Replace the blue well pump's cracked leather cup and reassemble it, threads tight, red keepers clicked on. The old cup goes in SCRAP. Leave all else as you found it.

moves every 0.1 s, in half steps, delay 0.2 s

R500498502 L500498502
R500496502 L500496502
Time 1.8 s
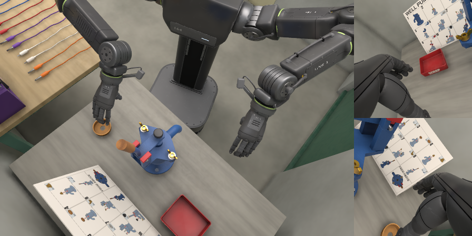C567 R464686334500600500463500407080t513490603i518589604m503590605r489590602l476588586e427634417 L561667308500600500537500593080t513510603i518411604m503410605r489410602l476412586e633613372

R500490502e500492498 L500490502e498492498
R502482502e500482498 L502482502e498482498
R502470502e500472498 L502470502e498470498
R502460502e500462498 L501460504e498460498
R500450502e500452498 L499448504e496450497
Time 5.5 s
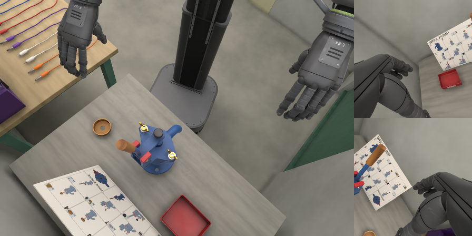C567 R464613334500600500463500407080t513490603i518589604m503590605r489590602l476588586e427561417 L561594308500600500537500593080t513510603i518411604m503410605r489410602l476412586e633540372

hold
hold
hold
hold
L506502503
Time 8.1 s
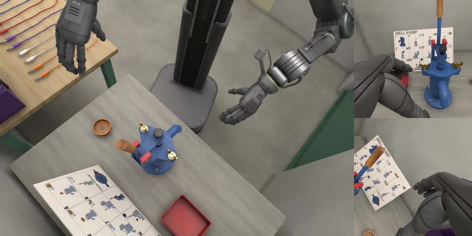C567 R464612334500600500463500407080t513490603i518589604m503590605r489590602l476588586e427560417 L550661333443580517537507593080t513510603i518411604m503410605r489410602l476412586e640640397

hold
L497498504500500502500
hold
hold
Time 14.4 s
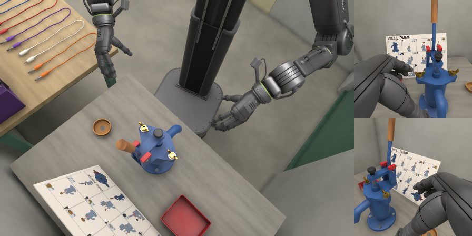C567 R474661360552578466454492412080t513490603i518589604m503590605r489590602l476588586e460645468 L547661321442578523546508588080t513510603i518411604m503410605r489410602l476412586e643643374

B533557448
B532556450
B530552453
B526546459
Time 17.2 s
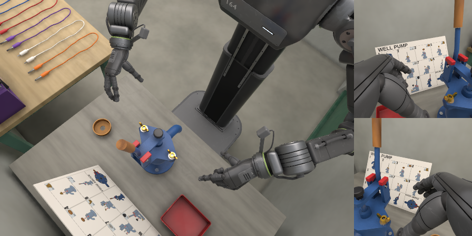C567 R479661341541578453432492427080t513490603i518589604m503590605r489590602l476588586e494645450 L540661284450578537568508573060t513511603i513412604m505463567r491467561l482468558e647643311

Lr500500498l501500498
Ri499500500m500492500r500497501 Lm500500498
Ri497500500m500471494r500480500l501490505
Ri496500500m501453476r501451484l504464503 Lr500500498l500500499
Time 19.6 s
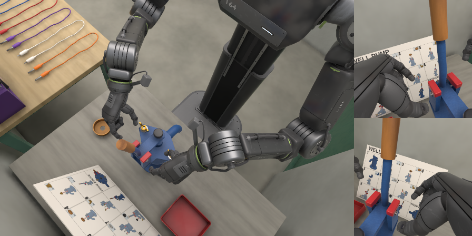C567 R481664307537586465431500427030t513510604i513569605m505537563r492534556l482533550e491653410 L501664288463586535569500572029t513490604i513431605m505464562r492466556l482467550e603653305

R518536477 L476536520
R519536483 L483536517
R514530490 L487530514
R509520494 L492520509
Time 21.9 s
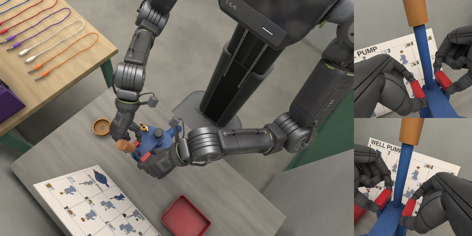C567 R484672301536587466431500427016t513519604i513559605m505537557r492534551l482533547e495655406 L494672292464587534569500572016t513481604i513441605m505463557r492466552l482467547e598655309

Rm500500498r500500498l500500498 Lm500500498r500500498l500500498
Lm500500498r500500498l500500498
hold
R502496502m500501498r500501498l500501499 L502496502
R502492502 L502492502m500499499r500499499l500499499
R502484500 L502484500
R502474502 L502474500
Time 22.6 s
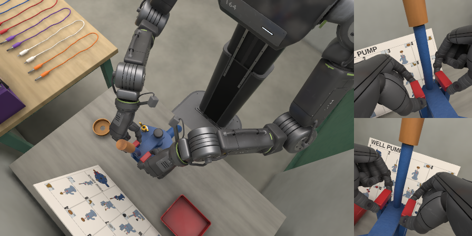C567 R484672301536587466431500427016t513519604i513559605m505537554r492534548l482534544e495655406 L494672292464587535569500572016t513481604i513441605m505463554r492466549l482467544e598655309

R501464506 L506466501
R499462514r499501499l500501499 L512464500i506534484r499499499l500499499
R492472535 L531472496
R482482564 L555480486
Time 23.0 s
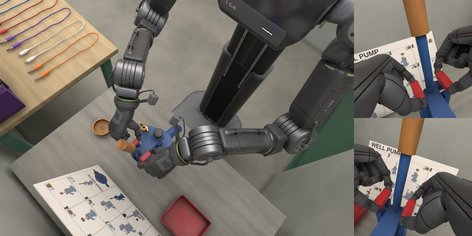C567 R484668302536587466431500427016t512519604i513559605m505538553r492535547l482534543e494654405 L495668292464587534569500572016t513481604i513441605m505462553r492466548l482466543e598654307

R472490597 L587490479
R468496620 L613496474
R468508630500498500500 L624504476500502500500
R472520631500494500500 L626514478500504500500
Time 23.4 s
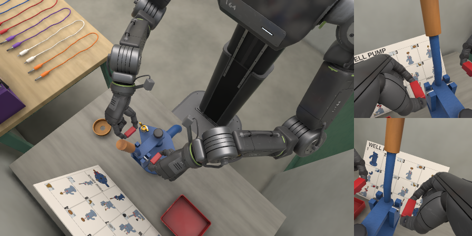C567 R480665314536587466431500427016t512519604i513559605m505538553r491535547l482535543e491653417 L506666288464587534569500572016t513481604i512441605m505462553r491465547l482465543e608654306

R480544622500490500500 L616536489500510500500
R486566611500484500500 L599558502500514498500
R496586601500478500500 L584582518500522498500
R501600594500474500500 L570600531500526498500
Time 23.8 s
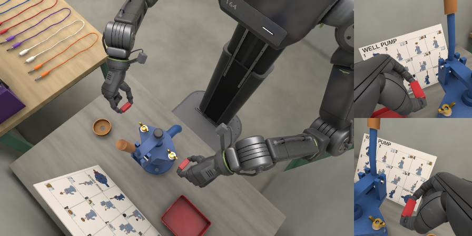C567 R476671334538587467435500424016t512519604i513559605m505538553r491535547l482535543e491648439 L525670286465587536572501570016t513481604i512441605m505462553r491465547l482465543e629650306

R506610591502472500500 L562612540500530500500
R506614589502470500500 L557618543500530500500
R506614589502470500500 L557618545500530500500
R506614589500470500500 L557620543500530500500t502465485r500499499
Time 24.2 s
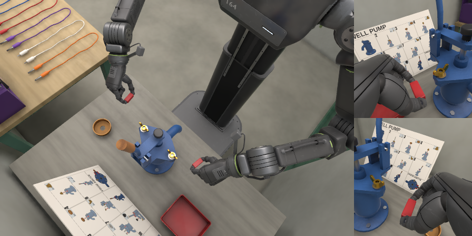C567 R477688349542587474447500415016t512519604i513559605m505538553r491535547l482535543e490641452 L536687292471587541582500557016t513481604i512441605m505462553r491465547l482465543e640646309

R506614589500470500500 L557620545500530500500
R506614589500470500500 L559620543500532500500
R508614587500470500500 L559618545500532500500
R510612587500470500500 L557618543500532500500
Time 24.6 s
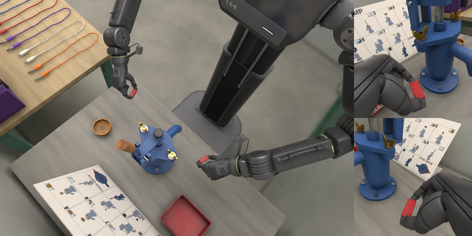C567 R477707364547586481462500407016t512519604i513559605m505538553r491535547l482535543e489637456 L545707299479586546591500542016t512481604i512441605m505462553r491464547l482465543e643644309

R509608581500472502500 L553612542500528500500
R509604575500474502500 L548606537498526500500
R507592560500478502500 L539592532498522500500
R506580546502482500500 L528578523498516500500
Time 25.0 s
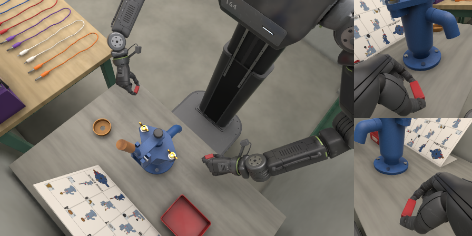C567 R478726377549586489477500403016t512519604i513559605m505538553r491535547l482535543e494644453 L554726306486586549596500527016t511481604i512441605m505462553r491464547l482465542e640647311

R505564529 L516562513
R503550515 L509548508
R503536507 L504536503
R502524500500500502500t505532487i505469487r500501500 L502524502500502500500t504468487i506532486
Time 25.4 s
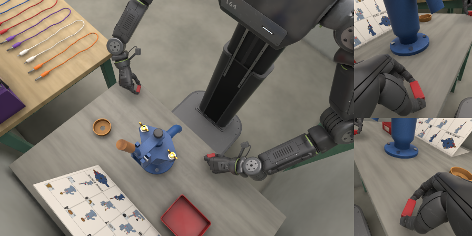C567 R479737384550586493485500401016t512519604i513559605m505538553r491535547l482535543e497649446 L557738309490586549598500520016t511481604i512441605m505462553r491464547l482465542e634652315

R502514500t502515496i502485496 L502514500t502485496i503515496
Rt499500500i501500500r500499500 Lt500501500i500499500
Rt499499500i501501500r500499500
Rt499499500i500502500 Lt500501500i499498500
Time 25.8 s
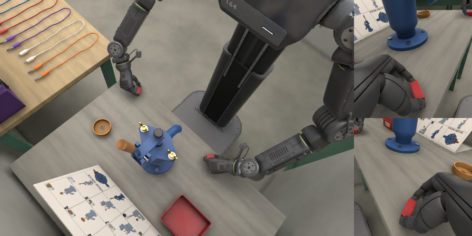C567 R479741384550587492485500401018t513518604i513560605m505538553r491536547l482535543e498651443 L558741309490586549598500520018t512482604i513440605m505462553r491464547l482465542e632654317

Rt500499500i500502500 Lt500501500i500499500
Rt500497500i500503500 Lt500503500i500497500
Rt501492500i500508500m500499504r500500501l500499503 Lt500509500i500491500m500501504r500501503l500501503
Rt501494500i500506500m500500505r500499505 Lt501506500i500493500m500500505
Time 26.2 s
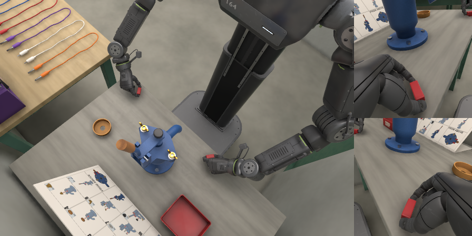C567 R479741384549587493485500401021t512516605i513563605m505538553r491535547l482535543e498651443 L558741309490586549598500520021t511484604i512438605m505462553r491464547l482465542e632654316

Ri499503500m500500505r500499504l501498505 Li500497500m500500505r500502506l501502505
Rm500500505l500500503 Lt501500500m500500505r500501503l500501502
Rt500501500m500499504r500500504l500500503 Lm500501504
Lr500500502l500500501
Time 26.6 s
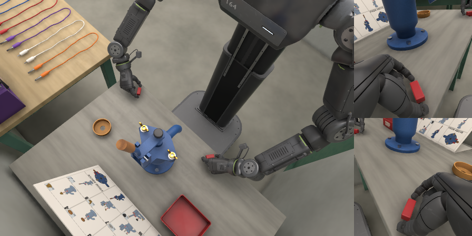C567 R479741384549587493485500401029t513510605i512568605m505537559r491534551l482533547e498651443 L558741309490586549598500520030t512490604i512432605m505463559r492466552l482467547e632654316

Rm500500502r500500503 Lt500499500m500500502
Rr500500502l501500501
Lr500500502l501500501
Ll500500501
R500496502l500499501 L502496498l500500501
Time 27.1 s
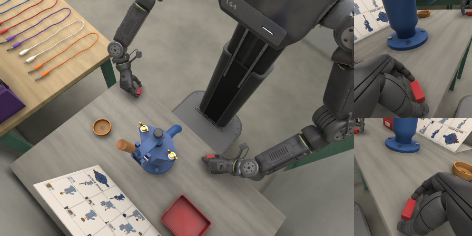C567 R479741384549587493485500401028t513511605i512568605m505537562r492534555l482534549e498651443 L558741309490586549598500520029t512489604i512432605m505463562r492466555l482467548e632654316

R493486503 L503486492r500500501l500500501
R486468501 L503470486
R478444496500498502500 L500446478498498500500l501500501
R483422485499498504500 L491424472496494499500
R496404465501496508500 L474402477492488497500
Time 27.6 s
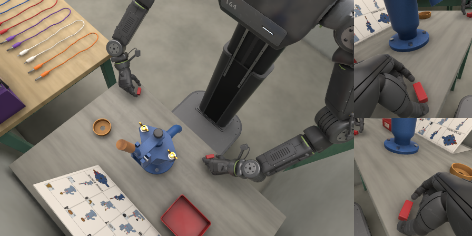C567 R477737384549587493485500401028t513511605i512568605m505537562r492534555l482533550e496649445 L558737307490587549598500520029t512489604i512432605m505463562r492466556l482467549e634652314

R516392444502496513500 L458390484491482494500
R531384429501494514500 L447382492491476496500
R537382421499494516500 L440380495490472500500
R542380418499494516500 L437378499487468506500
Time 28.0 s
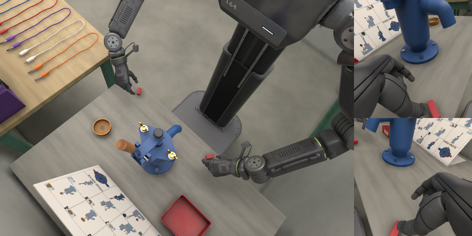C567 R477721376543590495487501401028t513511605i512568605m505537562r492534555l482533550e491641454 L552721303489589544596498528029t512489604i512432605m505463562r492466556l482467550e641645308

R542382418499494516500 L440380497484464511500e512522557
R540380418499494516500 L443386498480462519500
R540382418499494516500 L448394496480460523500
R538382417501496516500 L454404496479462525500
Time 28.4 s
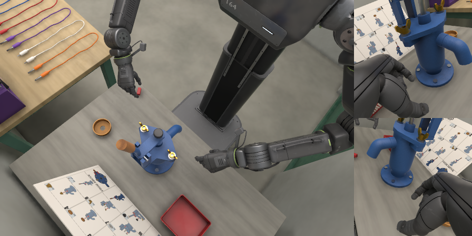C567 R484702363535594497491500400028t513511605i512568605m505537562r492534555l482533550e485635455 L541701303478592533589506545029t512489604i512432605m505463562r492466556l482467550e643647314

R538382417501496516500 L458412496479462527500
R538382417501496516500 L462420499477464528500
R538386417501494518500 L465428500479466527500
R539396412501494518500 L474440499482472521500
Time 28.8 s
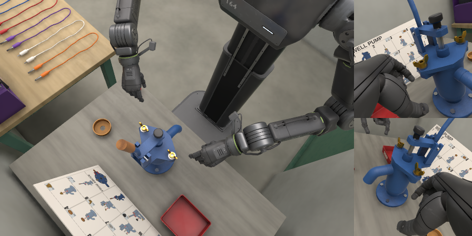C567 R489683349526597499494500400028t513511605i512568605m505537562r492534555l482533550e482638447 L533686301459590515576524560028t512489604i512432605m505463562r492466556l482467550e641653330

R540410402501492518500e472526377 L480454500487480516500
R541430390500492520500e459506360 L488472500490488508500
R543448378500490522500e450484351
R542462373500490522500e451466347 L500496500
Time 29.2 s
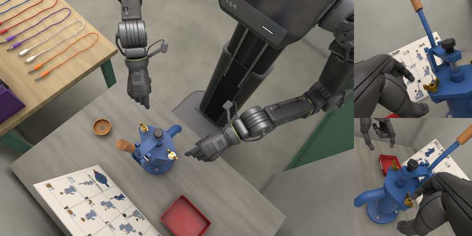C567 R495668334515599500498500400028t513511605i512568605m505537562r492534555l482533550e478642429 L529677301450586502565537567028t512489604i512432605m505463562r492466556l482467550e635657343

R538472381498492522500e459456356
R530480406499494518500e468454386
R522486435498496512500e478462421
R512492466499496506500e488476457
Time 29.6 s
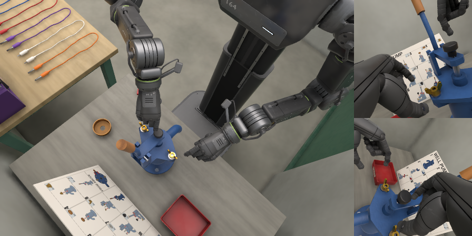C567 R501662314503600501503501400028t513511605i512568605m505537562r492534555l482533550e471637405 L529677300449586500564537567028t512489604i512432605m505463562r492466556l482467550e635657345

Re493488482
hold
hold
hold
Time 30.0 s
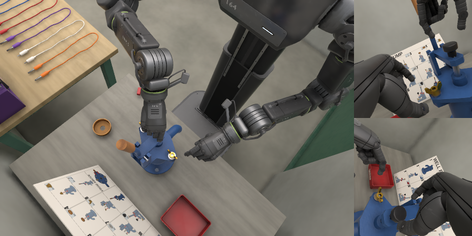C567 R502662310500600500505500400028t513511605i512568605m505537562r492534555l482533550e470633399 L529677301449586500564537567028t512489604i512432605m505463562r492466556l482467550e635657345

hold
Rt500496501i501504501m500500506
Rt500489501i504512501m499506523
Rt500483499i506517499m499528538
Rt500483498i505516498m500547536
Rt500488498i504510498m501542521
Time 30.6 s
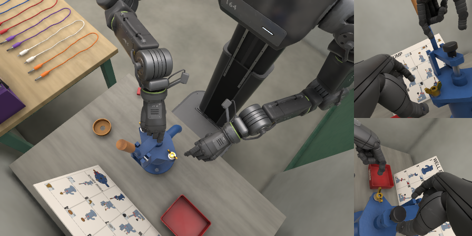C567 R502662310500600500505500400039t513504606i514576606m505538577r492534555l482533550e470633400 L529677301449586500564537567028t512489604i512432605m505463562r492466556l482467550e635657345

Rm501528504
Rm501513499
Ri501501500
R502500502t500503501i501493501m500495500
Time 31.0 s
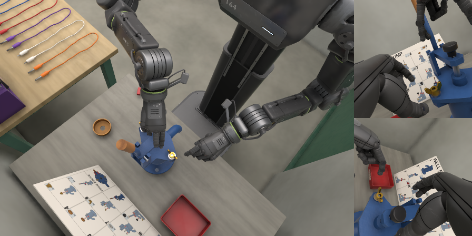C567 R502662310500600500505500400080t513490603i519589604m505584606r492534555l482533550e470633400 L529677301449586500564537567028t512489604i512432605m505463562r492466556l482467550e635657345

R502502502t500509501i500487501m500488500e496494499
R502506502t500511501i500486501m500488500e492490501
R502512502t500512500i500489500m500488500e492488501
R502520502t500511500i500489500m500488500e493492503
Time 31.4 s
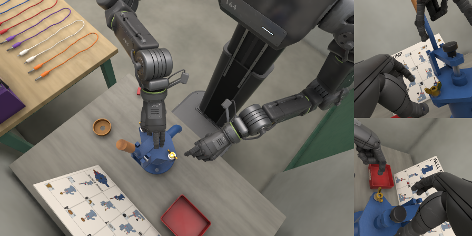C567 R502662310500600500505500400071t513495605i520579606m505580605r492534555l482533550e469633400 L529677301449586500564537567028t512489604i512432605m505463562r492466556l482467550e635657345

R500524502t500512500i500495500m500495500e497498504
R500526502t500506500i500496500m500495500
R500526502t500504500i500497500m500497500
R502524502t500501500i500499500m500499500
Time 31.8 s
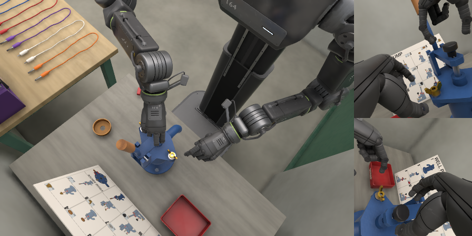C567 R502665310500600500505500400047t513509605i520568606m505569605r492534555l482533550e468632400 L529677301449586500564537567028t512489604i512432605m505463562r492466556l482467550e635657345

R502520502t500510499i500494499m500495499r500500499l501500499
Rt500502500i500499500m500499500r500501500l501500500
R502506500r500501500
Rr500500501
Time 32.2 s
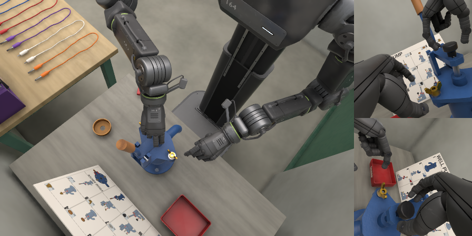C567 R502669310500600500505500400037t513515604i520564605m505565605r492534555l482533550e469633401 L529677301449586500564537567028t512489604i512432605m505463562r492466556l482467550e635657345

hold
Rt500504500i500496500m500496500
R502498502t500505500i500495500m500495500
Rt500505500i500495500m500495500
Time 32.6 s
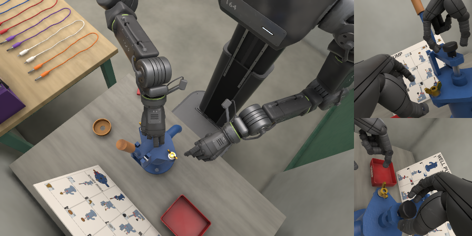C567 R502670310500600500505500400038t513513605i520565606m505565605r492534556l483533550e469633401 L529677301449586500564537567028t512489604i512432605m505463562r492466556l482467550e635657345

Rt500505500i500494500m500495500
Rt500505500i500494500m500495500
Ri500494500m500495500
Rt499500500m500495500
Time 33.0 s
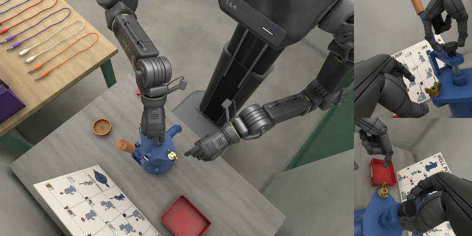C567 R502670310500600500505500400025t513519605i520558606m505558605r492534556l483533550e469633401 L529677301449586500564537567028t512489604i512432605m505463562r492466556l482467550e635657345

Rt500504499i500497499m500499499r500500499
Rt501516495i499492497m500494497r500500498l500500498
Rt503528490i498487495m500489495r500500497
Rt503532487i498484494m499486494
Rt503530488r500500498l501500498
Rr500500498
Rr500500498l501500498
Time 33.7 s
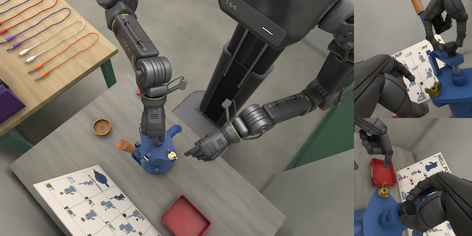C567 R502670310500600500505500400020t513522604i521555605m504556605r492534553l483533548e469634401 L529677301449586500564537567028t512489604i512432605m505463562r492466556l482467550e635657345

Rr500500498l500500498
hold
Rr500500498l500500498
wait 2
R500498500500470502500r500501498l500501499
R500500502500426502500
R500500502500386500500
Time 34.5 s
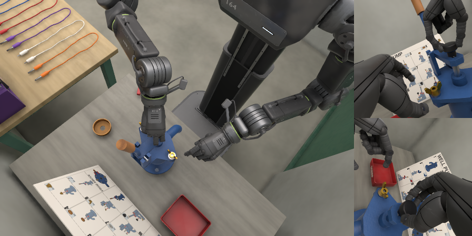C567 R502670310500600500505500400020t513522604i521555605m504556605r492533549l482533544e469633401 L529677301449586500564537567028t512489604i512432605m505463562r492466556l482467550e635657344

R502500502500368498500t501527489i497485495m501488495
R502498500498392498500t499513496i499493498m501495498
R502498500496432497500t498500500i500499500m500501500
Rt499499500i500501500
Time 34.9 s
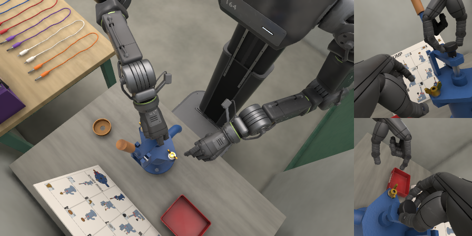C567 R502670310499600501560501420020t516522604i521556605m504555605r492534548l482534544e464625397 L529677301449586500564537567028t512489604i512432605m505463562r492466556l482467550e635657345

Rt499499500i500502500m499502500
Rt499499500i500502500m500503500
Rt499497500i500504500m500504500
Rt498490500i500509500m501510501r500500503l500499502
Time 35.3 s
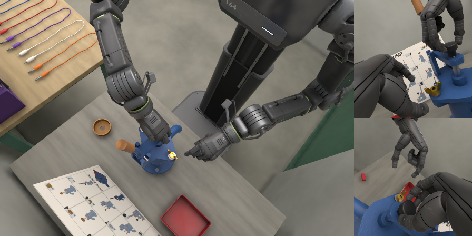C567 R502669310500600499575499434025t516520604i521558605m504557605r492534548l482534544e464624395 L529677301449586500564537567028t512489604i512432605m505463562r492466556l482467550e635657345

Rt498491500i499509500l500499504
Rt498494500r499501504
Rr500500504
Rt499500500m501501500r500499504l500500501
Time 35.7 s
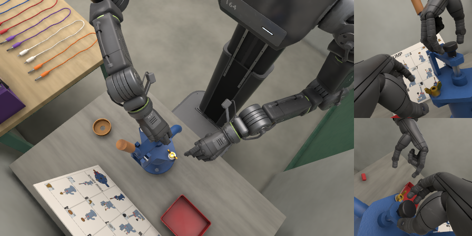C567 R502670310500600499575499434042t514511605i521566605m504566606r492534551l482533546e464624395 L529677301449586500564537567028t512489604i512432605m505463562r492466556l482467550e635657345

Rl500500501
R509498494r500500502l500500501
R521500484l501500501
R521498475502502500500l501500501
